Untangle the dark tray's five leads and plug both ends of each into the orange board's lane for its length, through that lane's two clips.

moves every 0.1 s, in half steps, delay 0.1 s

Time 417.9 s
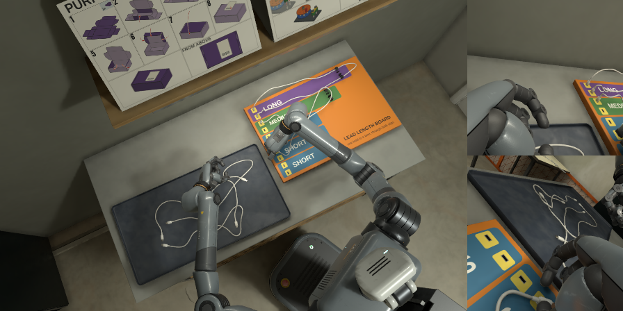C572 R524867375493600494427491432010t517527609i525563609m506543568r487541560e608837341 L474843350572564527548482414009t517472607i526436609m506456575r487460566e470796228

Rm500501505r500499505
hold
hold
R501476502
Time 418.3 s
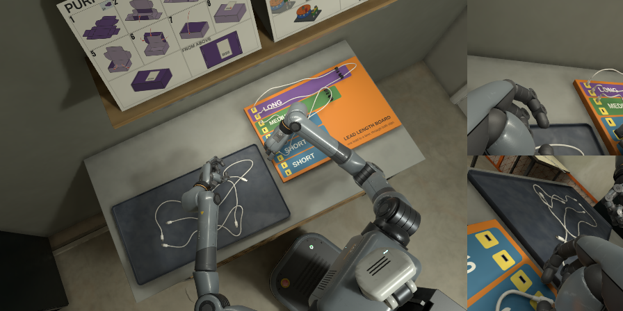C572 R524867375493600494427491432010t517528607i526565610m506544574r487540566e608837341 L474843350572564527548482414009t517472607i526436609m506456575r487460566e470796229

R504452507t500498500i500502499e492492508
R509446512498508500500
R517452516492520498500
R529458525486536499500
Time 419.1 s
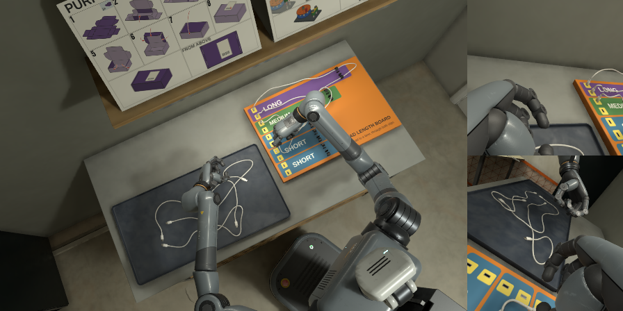C572 R533850383491598483407485465013t517526607i526567609m506544575r487540567e613837341 L474843350572564527548482414009t517472607i526436609m506456575r487460566e470796229

R546464533478560499500
R546464533476560496500
R546464533476558496500e514510485
R546464533476558496500e510510484
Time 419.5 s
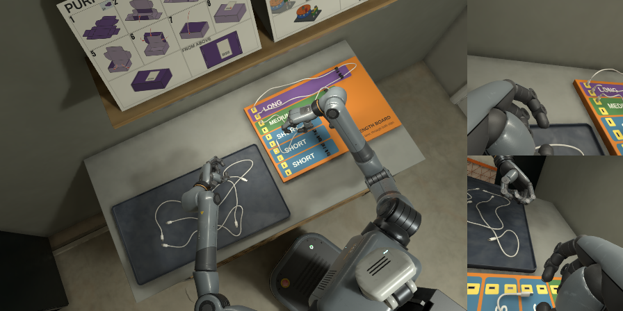C572 R543842390482594472402485512013t517526607i526567609m506544575r487540567e619839337 L474843350572564527548482414009t517472607i526436609m506456575r487460566e470796229

R546464531478558497500
R546464531478558497500
R543466529478554497500
R534472522482544498500
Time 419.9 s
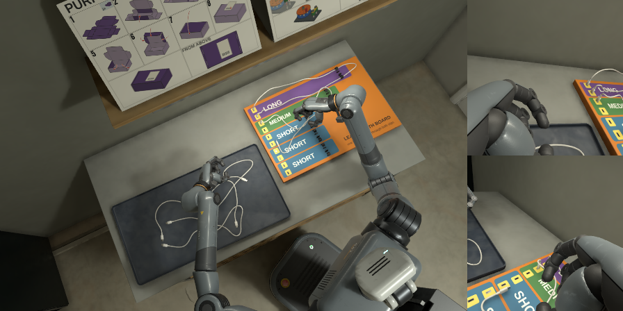C572 R553834397470589466417493555013t517526607i526567609m506544575r487540567e622841334 L474843350572564527548482414009t517472607i526436609m506456575r487460566e470796229

R524482518488532499500
R512490509494518499500
hold
R500500500
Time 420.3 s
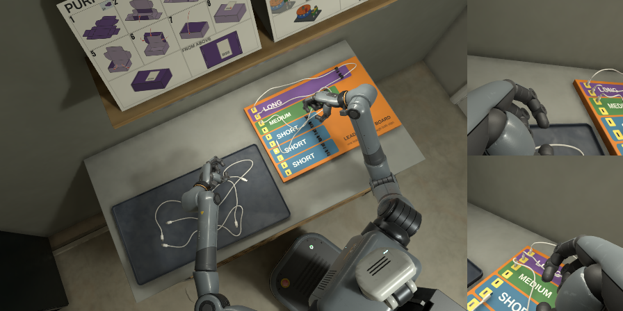C572 R558829401462586466433500574013t517526607i526567609m506544575r487540567e623841333 L474843350572564527548482414009t517472607i526436609m506456575r487460566e470796229

hold
B500500499
B500500489
B500500471
R504500501 L501500502 B500500452
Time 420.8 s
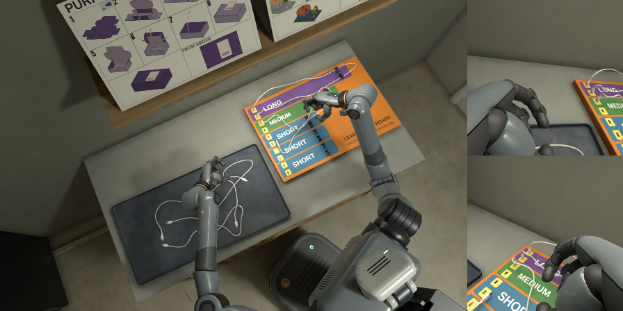C572 R559829401462586466434500575013t517526607i526567609m506544575r487540567e624841333 L474844351572564526547482414009t517472607i526436609m506456575r487460566e470796229

L505500505 B500500443
R508502502 B500500444
R502500499 B500500455
B500500473
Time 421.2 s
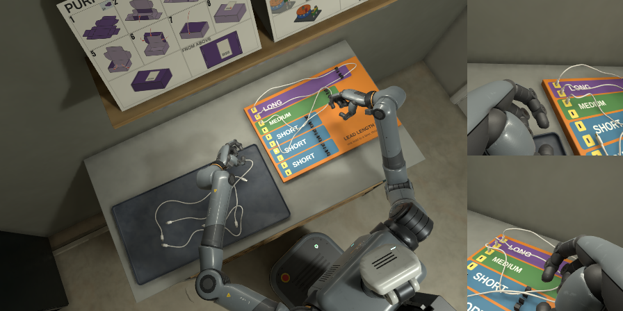C572 R585829404458586473446500584013t517526607i526567609m506544575r487540567e638841327 L494844368575564515533482407009t517472607i526436609m506456575r487460566e470797248

L495500495
R492498498
L497500497
hold
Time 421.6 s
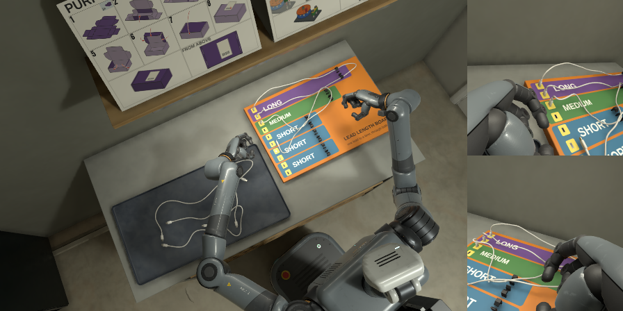C572 R593829403456586475451500587013t517526607i526567609m506544575r487540567e642841324 L499844372576564511529482406009t517472607i526436609m506456575r487460566e471796254

hold
hold
hold
hold
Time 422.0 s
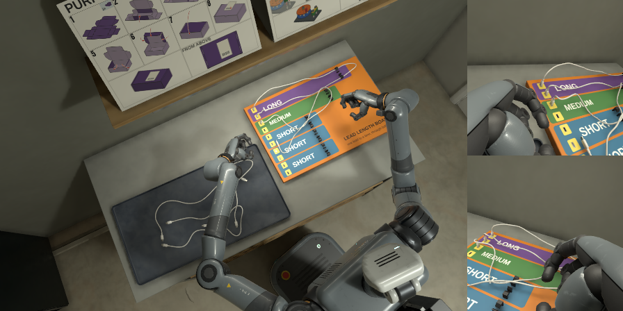C572 R592829404456586475450500587013t517526607i526567609m506544575r487540567e642841325 L499844372576564511529482406009t517472607i526436609m506456575r487460566e470796253

L507500506506512510500
L518498512512526519500
L526498519514536526500
L530500521517544533500
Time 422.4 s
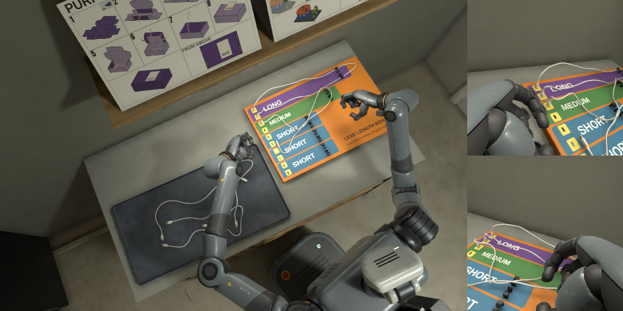C572 R592829403456586475450500587013t517526607i526567609m506544575r487540567e642841325 L500844372573567509524487404009t517472607i526436609m506456575r487460566e472797256

L532498522518546535500
L532500520518546535500
L532500520520548536500
R498500500 L533500518521548534500
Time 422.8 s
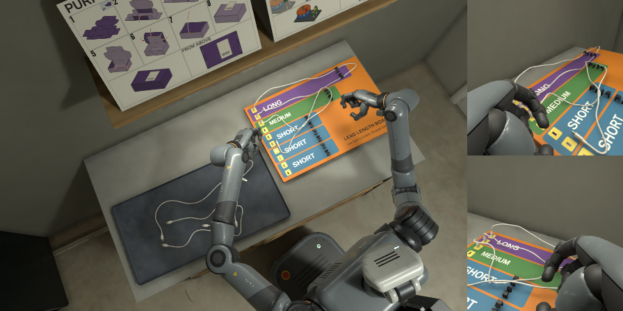C572 R592829404456586475450500587013t517526607i526567609m506544575r487540567e642841324 L507844377553585496488503401009t517472607i526436609m506456575r487460566e478797266

L533500518521546534500e530482540
L531500518520546536500
L531500518518546535500
L531504516518546535500
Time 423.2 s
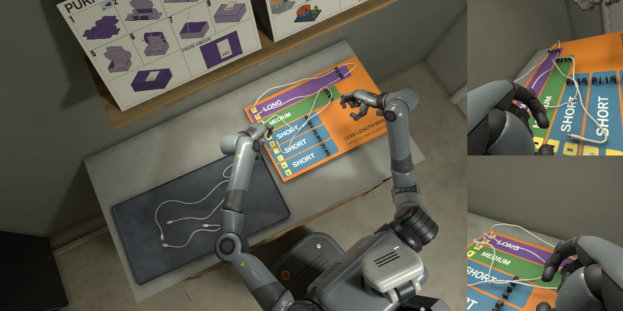C572 R592829404456586475450500587013t517526607i526567609m506544575r487540567e642841325 L512845381531595495456509411009t517472607i526436609m506456575r487460566e486793275

L530506513519546533500
L526510510517542531500
L528522513513530522500
L529534515507516512500
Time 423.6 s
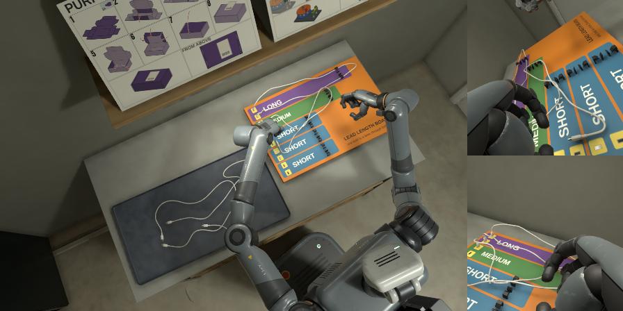C572 R592829404456586475450500587013t517526607i526567609m506544575r487540567e642841325 L519846384502600504424504435009t517472607i526436609m506456575r487460566e493792281

L524540512
L515540508
L507524504
L502506500
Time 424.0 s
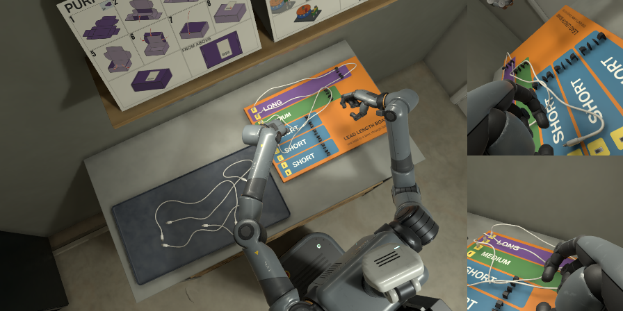C572 R592829404456586475450500587013t517526607i526567609m506544575r487540567e642841325 L524855387497600507419502441009t517472607i526436609m506456575r487460566e499795284

L500500500
hold
hold
L503514497500490500500
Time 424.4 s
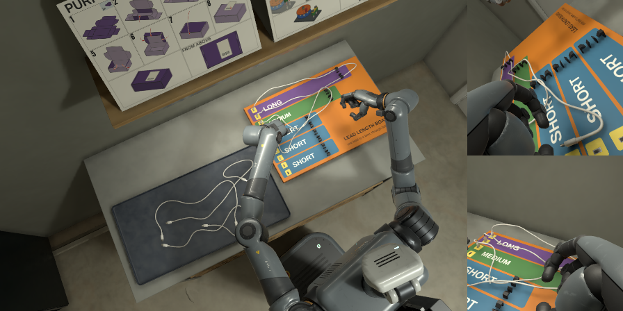C572 R592829404456586475450500587013t517526607i526567609m506544575r487540567e642841325 L524856387497600507419502441009t517472607i526436609m506456575r487460566e500795285

L503528495500482498500t500498499i500503499m500500499r500500499
L504532493500482498500t500501500i500501500m500500501r500500501e483512486
L503530495500484498500t500498499i500502499m500501500r500500499
L502530499500490500500t500500501i500499501m500500501r500500501
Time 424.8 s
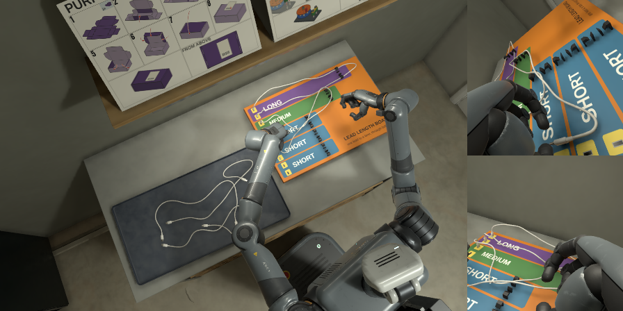C572 R592829403456586475450500587013t517526607i526567609m506544575r487540567e641841325 L525861386497600507427503432008t517471607i525437608m506456575r487460566e497797282

L500528500
L500516502500500500500
hold
hold
